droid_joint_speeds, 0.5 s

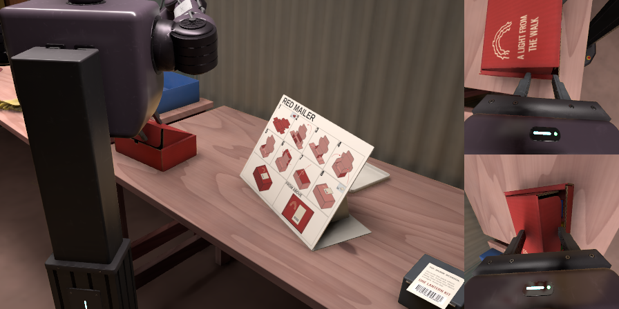R joints 102 -12 -125 92 -73 -9 136, 452 11 123, 40 -25 -88, -75 47 -47, 68. L joints 86 24 -120 55 -59 46 4, 543 155 90, -27 -44 -86, -84 54 -1, 44. Torso joints 857. Base. Camera -887 -420 724, 89 10 -45, 12 -99 1

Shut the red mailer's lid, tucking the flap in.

[-0.09, -0.04, -0.01, -0.03, 0.03, -0.03, 0.03, 0.35, 0.00, 0.01, 0.00, 0.01, 0.00, -0.01, 0.00, 0.60, 0.000, 0.000, 0.000, 0.000]
